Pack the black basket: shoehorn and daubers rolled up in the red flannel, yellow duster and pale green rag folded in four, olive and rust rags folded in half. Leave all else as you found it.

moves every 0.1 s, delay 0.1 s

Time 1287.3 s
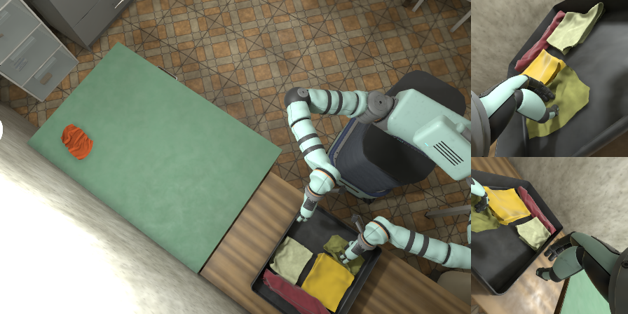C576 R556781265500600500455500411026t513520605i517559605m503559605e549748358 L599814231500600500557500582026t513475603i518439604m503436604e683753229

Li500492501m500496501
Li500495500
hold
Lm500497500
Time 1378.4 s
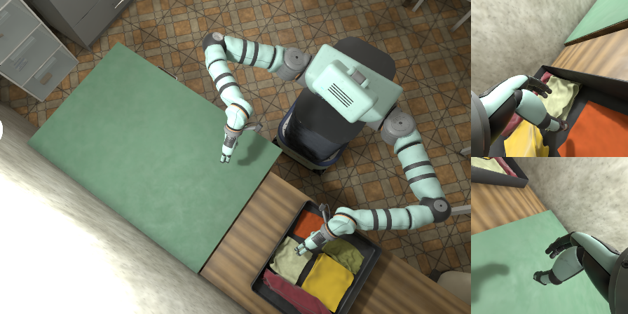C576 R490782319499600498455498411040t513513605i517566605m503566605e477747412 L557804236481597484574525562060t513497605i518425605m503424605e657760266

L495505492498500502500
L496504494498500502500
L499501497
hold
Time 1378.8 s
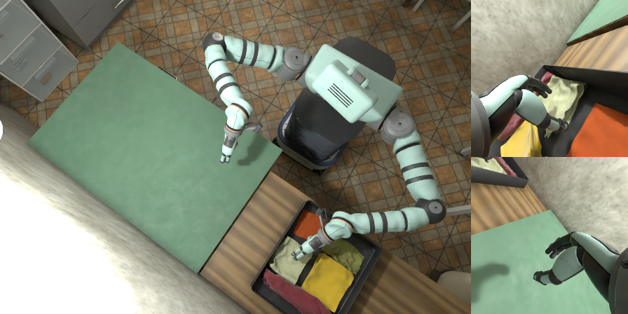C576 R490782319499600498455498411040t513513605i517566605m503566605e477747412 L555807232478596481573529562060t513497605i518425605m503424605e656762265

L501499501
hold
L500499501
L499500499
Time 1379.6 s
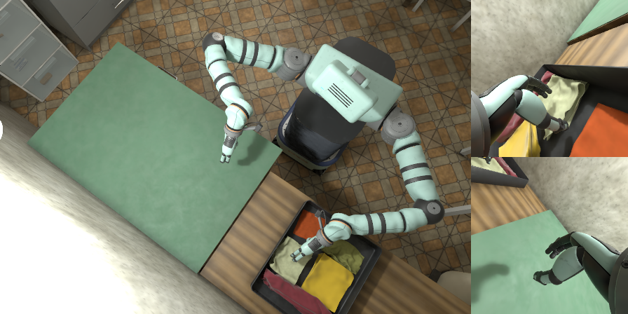C576 R490782319499600498455498411040t513513605i517566605m503566605e477747412 L554809231478596481573529562060t513497605i518425605m503424605e654762265

L499502499
L500503499
L500504499
L499504500
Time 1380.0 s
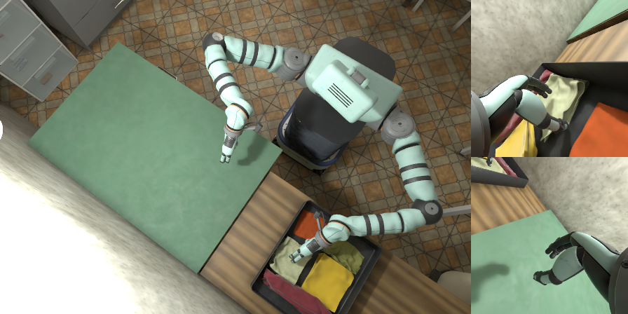C576 R490782319499600498455498411040t513513605i517566605m503566605e477747412 L554811230478596481573529562060t513497605i518425605m503424605e653763265

L500503500
L500501500
hold
hold
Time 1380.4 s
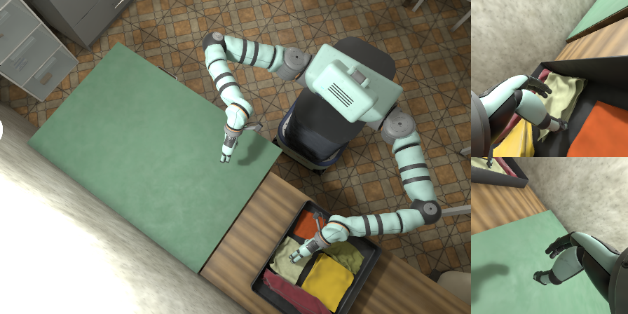C576 R490782319499600498455498411040t513513605i517566605m503566605e477747412 L553812230478596481573529562060t512498605i518425605m503424605e653764265

L502501499
L503501498t501499500
L504501498
L504501497t499499500
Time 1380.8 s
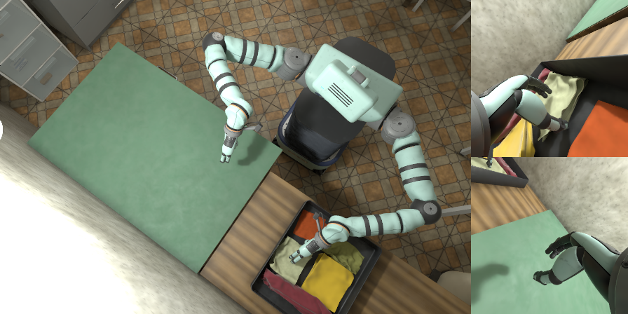C576 R490782319499600498455498411040t513513605i517566605m503566605e477747412 L554812229478596482573528562060t514497605i518425605m503424605e654764265

L504501497
L504501497t497500500
L505500498t496501500
L505500497
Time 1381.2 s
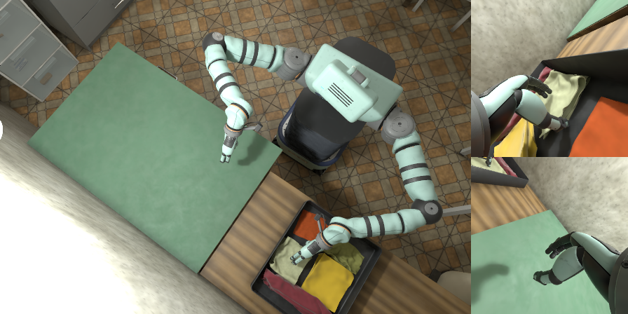C576 R490782319499600498455498411040t513513605i517566605m503566605e477747412 L555812228478596482573528562058t515495605i518425605m503424605e655764265

L504500497t496502499
L504501498t496503499
hold
L502500500
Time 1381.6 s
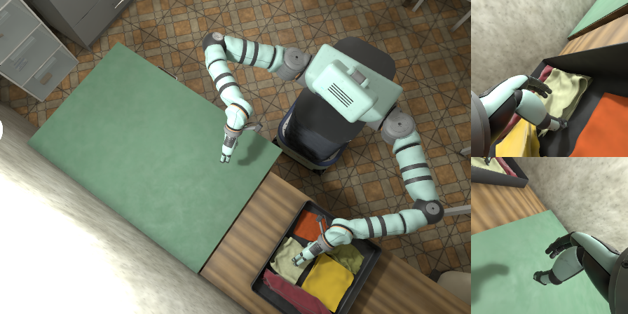C576 R490782319499600498455498411040t513513605i517566605m503566605e477747412 L556812227478596482573529562058t513495604i518425605m503424605e655764265

hold
Lt497504500
Lt499498500i500503500m500503500
L502496502500499500500t500497500i500505500m500505500
L503492503501498499500t500498500i500501500m500500499
L503488503501497498500t501489500i500506500m500503499
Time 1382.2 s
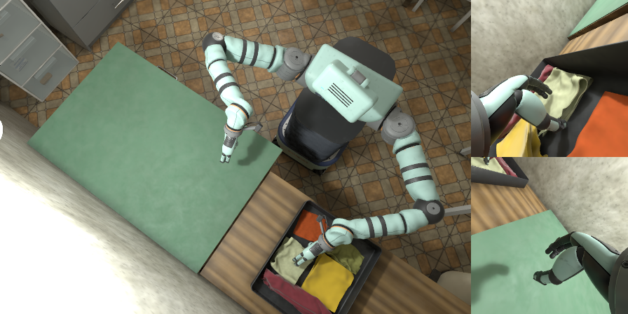C576 R490782319499600499455498411040t513513605i517566605m503566605e477747412 L557811227479596482573528563054t512494604i518428605m503427605e656763265

L504488503501496498500t502479498i500512499m500506499
L504492503502492499500t501497500i500503500m500502500
L503495501503487499500t500507500i500497500
L503497500503485498500m500498501
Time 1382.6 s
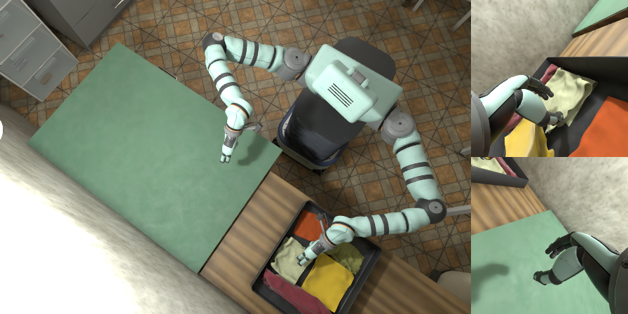C576 R490782319499600498455498411040t513513605i517566605m503566605e477747412 L558808228483597483566525571038t513483604i518434605m503431605e655761265

L503498500503485498500
L504497501503485498500e486495499
L504498501504486498500e486493500
L504498500504486498500e486495500
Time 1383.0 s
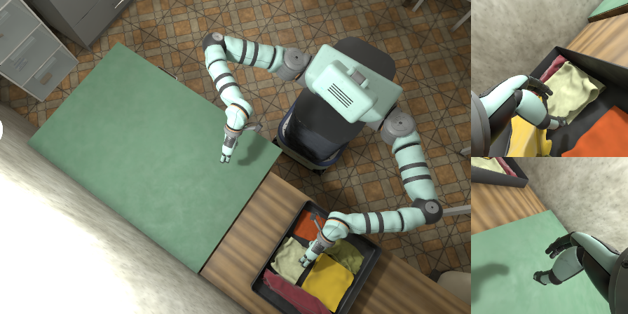C576 R490783319499600499455498411040t513513605i517566605m503566605e477747412 L560807228489598485549519585050t513492604i518430605m503429605e650758265

L505497499503485498500e486497500
L504499500503485497500
L504498500503485498500
L504498500503485498500
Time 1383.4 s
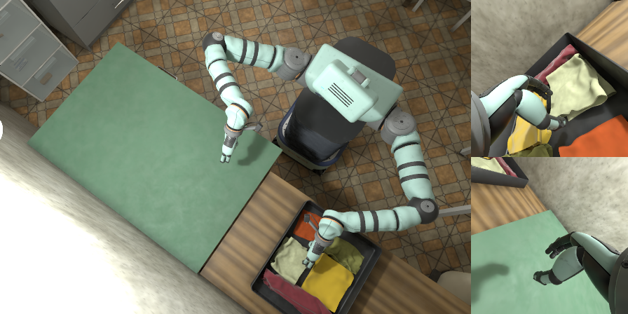C576 R490782319499600498455498411040t513513605i517566605m503566605e477747412 L562807228495599488529513595050t513492604i518430605m503429605e645756265

L504498500503487498500
L502498500502492499500
hold
hold
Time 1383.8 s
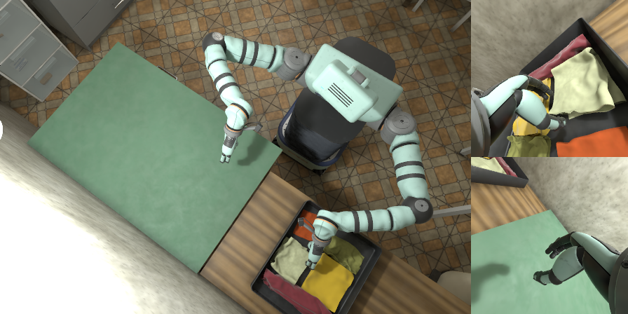C576 R490782319499600498455498411040t513513605i517566605m503566605e477747412 L563807227499600491514509599050t513492604i518430605m503429605e641755266

hold
hold
L501501500500498500500
L500503499501495500500
L499504499502495500500
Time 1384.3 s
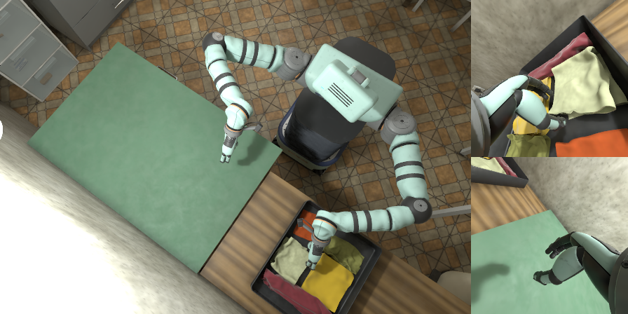C576 R490782319499600498455498411040t513513605i517566605m503566605e477747412 L563808227499600492510508599050t513492604i518430605m503429605e640756266

L500504499502495500500
L500504499501495500500
L499504499501495500500
L500504499
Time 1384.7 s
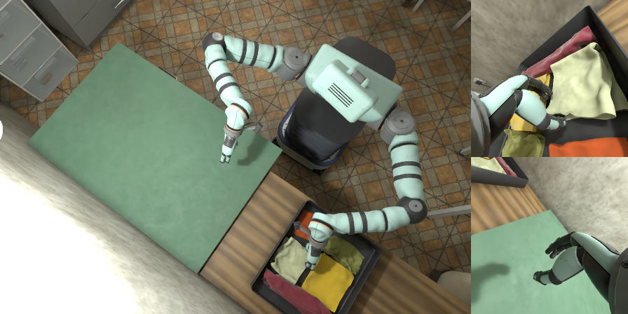C576 R490782319499600498455498411040t513513605i517566605m503566605e477747412 L562811226500600495503505600050t513492604i518430605m503429605e637757266

L500504499500499500500
L500504499
L500504500
L500504500
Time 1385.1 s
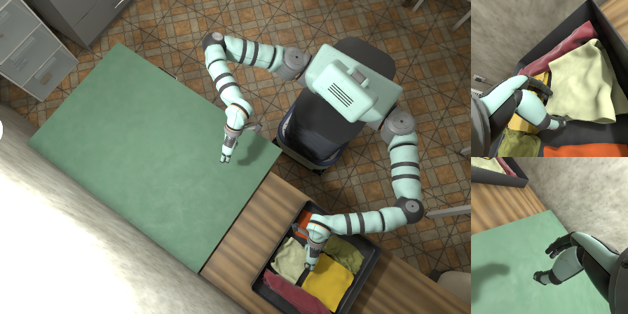C576 R490782319499600498455498411040t513513605i517566605m503566605e477747412 L562813226500600495502505600050t513492604i518430605m503429605e636758265

L501504500
L501502500
hold
Lt500500501
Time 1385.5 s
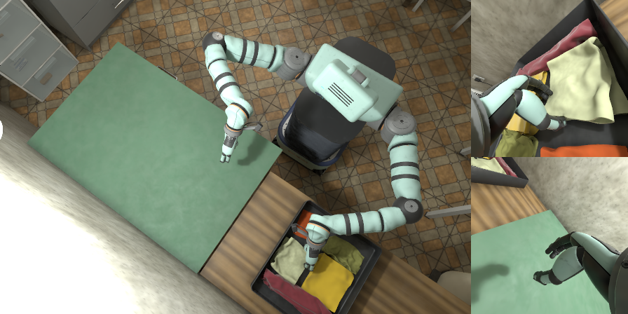C576 R490782319499600498455498411040t513513605i517566605m503566605e477747412 L562814225500600495502505600050t513492604i518430605m503429605e636759265

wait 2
L502502500500503500500i500499500
L503502500500507500500
L503502499499508500500t499499500
L503501499499508500500
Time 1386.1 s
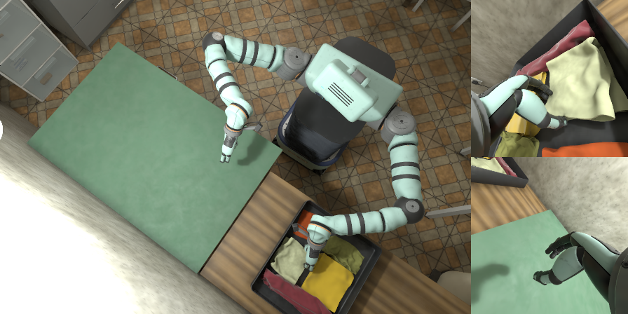C576 R490782319499600498455498411040t513513605i517566605m503566605e477747412 L562814225499600495508505600050t515492605i518429605m503429605e638759265

L504502499500508500500
L504502499500508500500m501500499
L504501499499508500500t497500499
L504501498499508500500t496500500
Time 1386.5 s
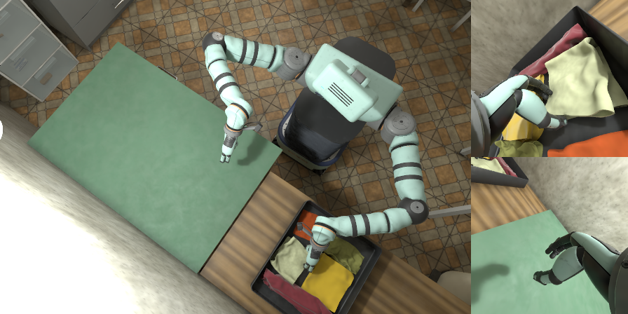C576 R490782319499600498455498411040t513513605i517566605m503566605e477747412 L562814225499600495520505598049t515491605i518429605m504429605e642760265

L503501498500508500500
L503501499500508500500m499500501
L503501499499508500500t497500500
L503501499499508500500i500500501
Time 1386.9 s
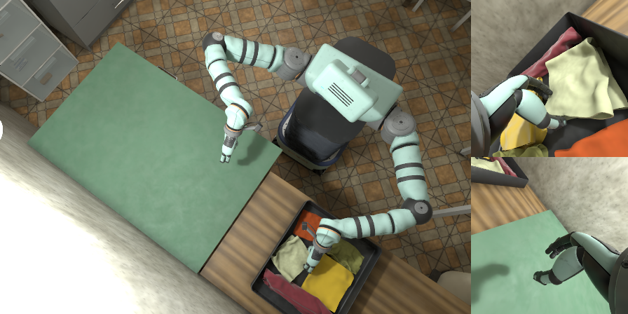C576 R490782319499600498455498411040t513513605i517566605m503566605e477747412 L563814224498600495531505595050t513491605i518429605m504429605e645761265

L503501499500508500500
L503501498500508500500
L503501499t498501500i500501500
hold
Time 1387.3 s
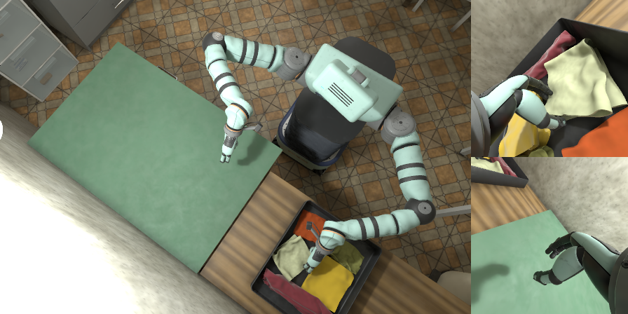C576 R490782319499600498455498411040t513513605i517566605m503566605e477747412 L564814223498600495541505591050t512491605i518429606m503429605e648761265

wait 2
Lm501500500
Li500500499
L501496501t499502499
L501490502
L500485502t500501500
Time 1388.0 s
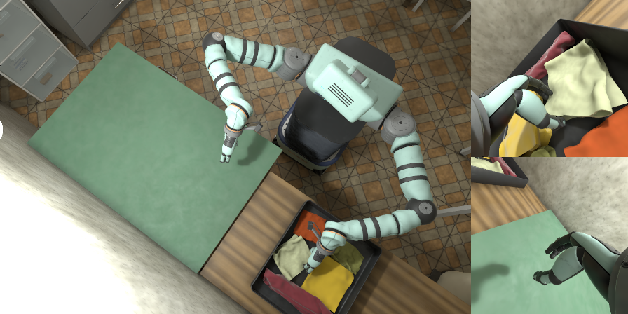C576 R490782319499600499455498411040t513513605i517566605m503566605e477747412 L564813223498600496542505591050t511492604i518430605m504429605e648761265

L500483503500501500500t501500501m499500500
L496486503500505500500
L490490502501510499500t501499500
L487494501501512499500t501499500
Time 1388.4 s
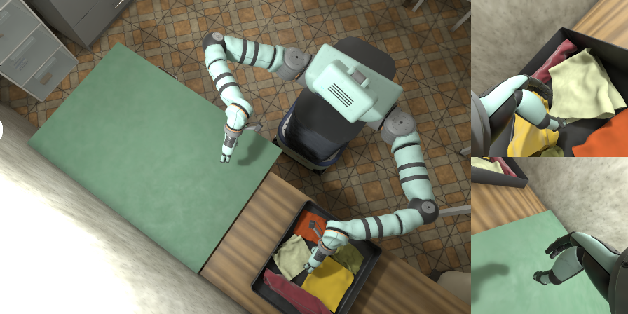C576 R490782319499600498455498411040t513513605i517566605m503566605e477747412 L563807224498600496547505588051t512493605i518430605m503429605e647759265

L486495501501512499500e487502499
L486495501501513499500e486502499
L486495501501513500500e486504499
L487498501501512500500
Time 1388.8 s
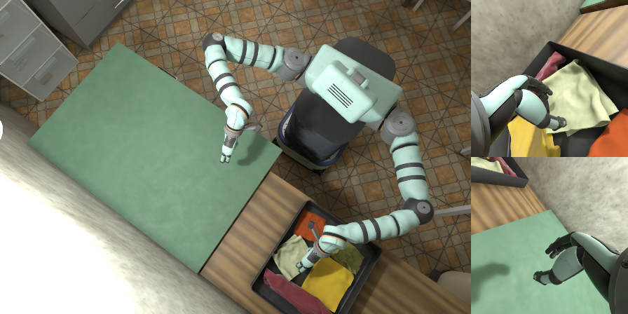C576 R490782319499600499455498411040t513513605i517566605m503566605e477747412 L556806224499600498563502578050t512492605i518430605m503429605e643759265

L490503501501511500500
L492506502501509500500
L495507501500506500500
L498505501500503500500
